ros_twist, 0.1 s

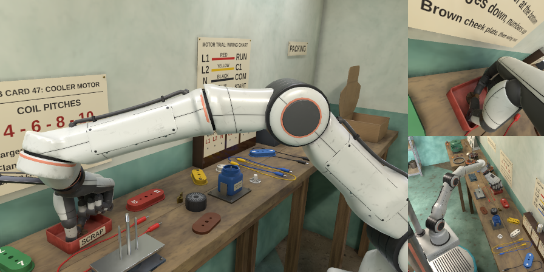R 747 115 11, 2 -6 -100, 35 -94 6, 1, tips 26 51 154, 26 82 157, 9 64 89, -15 61 79, -31 60 72. Camera 267 637 448, 31 -91 -29, -94 -33 2

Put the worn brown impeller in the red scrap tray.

twist: {linear: {x: -0.003, y: -0.003, z: 0.024}, angular: {x: 0.00, y: 0.00, z: 0.00}}
gripper: {position: 0.004}
thumb: {thumb_x: 0.005, thumb_y: -0.024, thumb_z: 0.001}
index: {index_x: 0.000, index_y: 0.015, index_z: 0.000}
middle: {middle_x: 0.000, middle_y: 0.000, middle_z: 0.000}
ring: {ring_x: 0.000, ring_y: 0.000, ring_z: 0.000}
little: {little_x: 0.000, little_y: 0.000, little_z: 0.000}
